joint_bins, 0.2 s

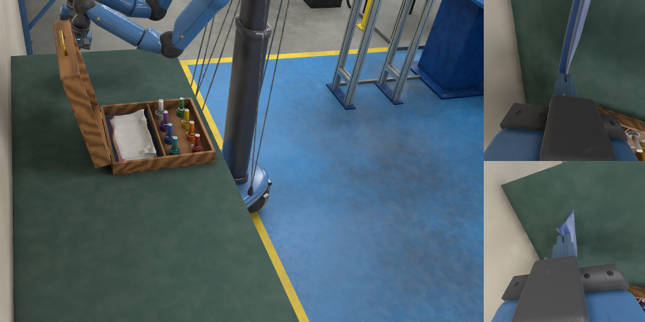R joints -8 20 101 -3 -105 100, 588 -158 142, 27 -1 -96, -96 5 -27, 2. L joints -21 26 91 -5 -102 -74, 600 33 142, 27 -2 -96, -96 6 -27, 2. Torso joints 740. Base. Camera 719 1806 1162, -34 -69 -64, -93 35 11

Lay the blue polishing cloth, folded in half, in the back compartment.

126 118 152 125 125 128 0 124 118 153 124 123 130 0 128 128 128 128
